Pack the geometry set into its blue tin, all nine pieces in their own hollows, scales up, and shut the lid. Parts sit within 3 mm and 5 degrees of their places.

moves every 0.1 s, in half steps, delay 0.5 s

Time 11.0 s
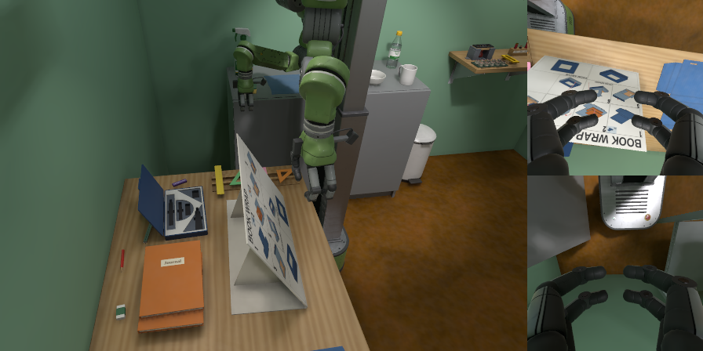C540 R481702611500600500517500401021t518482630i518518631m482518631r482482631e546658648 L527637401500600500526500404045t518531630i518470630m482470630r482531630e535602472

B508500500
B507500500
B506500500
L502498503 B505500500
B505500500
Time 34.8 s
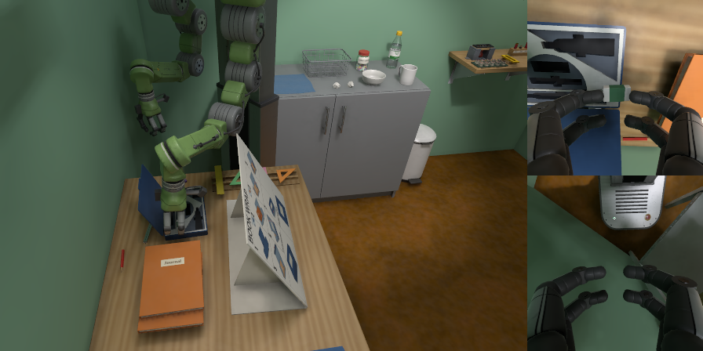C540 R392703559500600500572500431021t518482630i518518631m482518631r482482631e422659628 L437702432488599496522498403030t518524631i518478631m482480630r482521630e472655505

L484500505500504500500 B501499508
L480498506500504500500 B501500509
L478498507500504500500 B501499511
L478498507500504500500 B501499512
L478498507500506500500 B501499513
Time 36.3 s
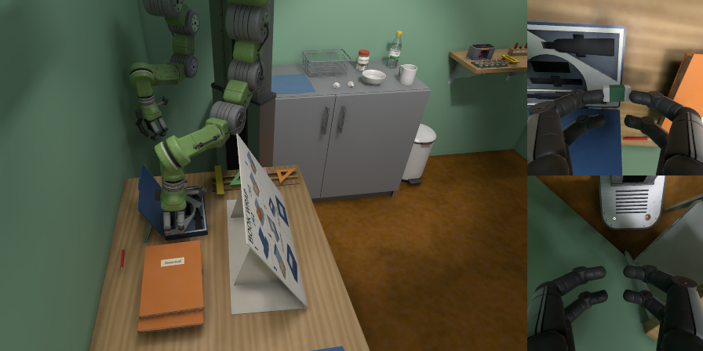C540 R394703551500600500580500440021t518482630i518518631m482518631r482482631e416659622 L437702432489599496522498402030t518524631i518478631m482480630r482521630e473653505

L462500510501508502500 B501498522
L460498512498508501500 B501498522
L457498514498510501500 B502498522
L455496512500510500500 B502498523
L454498510500510500500 B502498523
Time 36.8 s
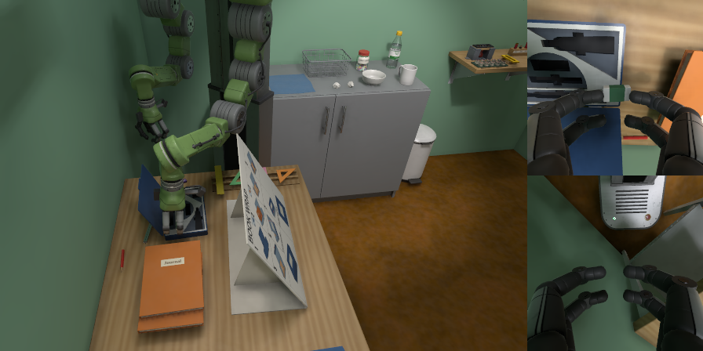C540 R396703546500600500584500446021t518482630i518518631m482518631r482482631e412659619 L437702432488599496522498402030t518524631i518478631m482480630r482521630e474652505

L454500510500510500500 B502498524
L454500510500510500500 B502498524
L453498511500510500500 B502498525
L452496514499510503500 B502498525
L453496511499510503500 B503498525
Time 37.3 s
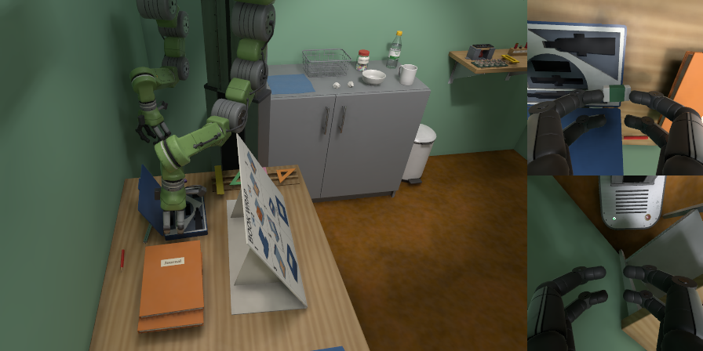C540 R398703540500600500588500453021t518482630i518518631m482518631r482482631e409659615 L437702432488599495522498402030t518524631i518478631m482480630r482521630e475651505

L451500513500510500500 B502498525
L451500513500510500500 B502498526
L451498513500510500500 B502498526
L451496513500510500500 B503498526
L451498513498510501500 B502498526
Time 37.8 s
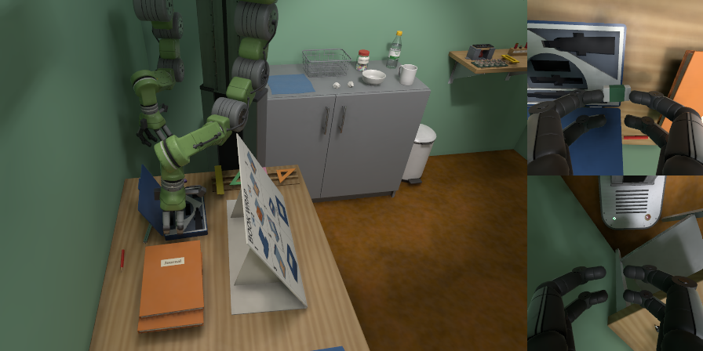C540 R402703534500600500592500462021t518482630i518518631m482518631r482482631e405659609 L437702432488599495521498402030t518524631i518478631m482480630r482521630e475650505

L451498513498510501500 B502498526
L451498513500510500500 B502498526
L451498513500510500500 B502498525
L451498513501510502500 B502498525
L451498513501512502500 B502498526
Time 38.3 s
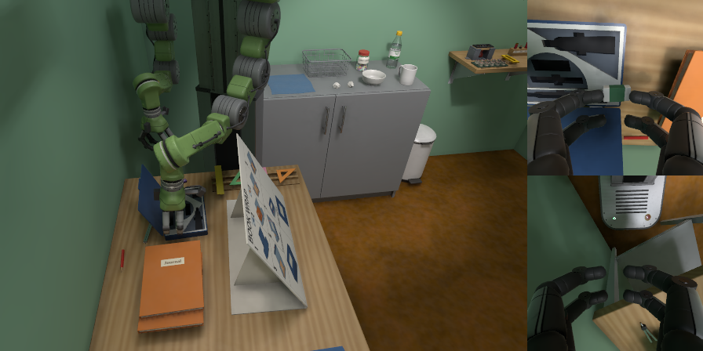C540 R405703528500600500596500471021t518482630i518518631m482518631r482482631e402659603 L437702432488599495522498402030t518524631i518478631m482480630r482521630e476648505

L453498511498510501500 B503498526
L453498511498510501500 B502498525
L453498511500510500500 B502498524
L454500513500510500500 B502498524
L454496513498510501500 B502498524
